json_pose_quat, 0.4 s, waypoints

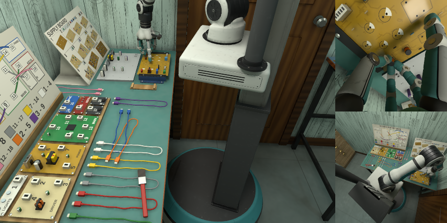R 504 -309 832, 0 2 -100, 97 26 0, 6, tips 0 -11 146, 92 -30 144, 7 9 146, -6 8 147, -89 -29 145. Base. Camera -31 914 1461, 24 -74 -62, -95 -32 1
{"arm": {"position": [0.504, -0.309, 0.832], "rotation": [0.008, -0.609, -0.793, -0.006], "gripper": 0.006, "thumb": [0.000, -0.011, 0.146], "index": [0.092, -0.030, 0.144], "middle": [0.007, 0.009, 0.146], "ring": [-0.006, 0.008, 0.147], "little": [-0.089, -0.029, 0.145]}, "base": [0.000, 0.000, 0.000]}

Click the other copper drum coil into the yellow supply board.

{"arm": {"position": [0.504, -0.309, 0.828], "rotation": [0.008, -0.609, -0.793, -0.007], "gripper": 0.000, "thumb": [0.000, 0.007, 0.135], "middle": [-0.003, -0.004, 0.136], "ring": [0.003, -0.006, 0.136]}}
